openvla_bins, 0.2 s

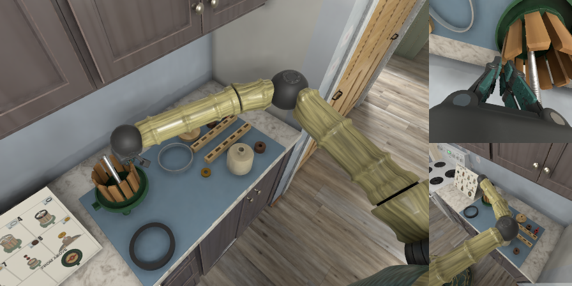R -314 51 880, -33 25 91, -73 54 -41, 9. Base. Camera 923, 0 -63 -78

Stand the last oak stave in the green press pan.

128 128 128 128 128 128 57 128 128 128
